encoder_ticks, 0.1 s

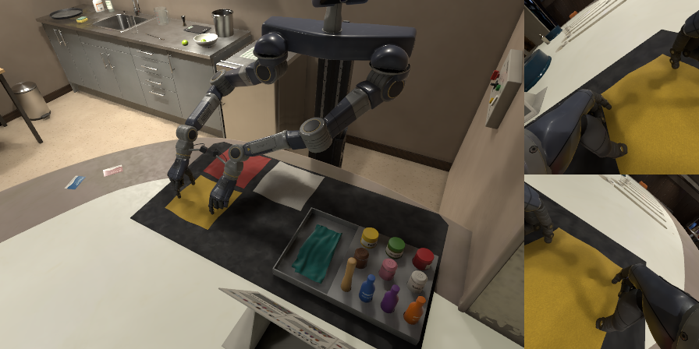R joints 101 62 -108 82 74 -34 -6, 417 -481 23, 1 12 -99, 99 -15 0, 51, tips 15 2 125, 15 92 126, 6 44 74, -10 40 66, -22 39 60. L joints -43 67 -97 30 44 -52 89, 448 -303 24, -3 -12 -99, -98 19 1, 51, tips 15 -2 124, 15 -91 126, 7 -43 74, -10 -40 66, -21 -39 59. Torso joints 790. Base. Camera 1193 233 989, -67 -31 -67, -38 92 -4
3193,2752,824,2976,2895,1660,1978,51,15,2,125,15,92,126,6,44,74,-10,40,66,-22,39,60,1557,2815,949,2395,2547,1458,3059,51,15,-2,124,15,-91,126,7,-43,74,-10,-40,66,-21,-39,59,790,0,0,2048

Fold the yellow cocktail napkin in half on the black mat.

3192,2746,822,2970,2893,1665,1975,51,15,2,125,15,92,126,6,44,74,-10,40,66,-21,39,60,1549,2809,950,2381,2545,1467,3060,51,15,-2,124,15,-92,126,7,-44,74,-10,-40,66,-22,-39,59,790,0,0,2048
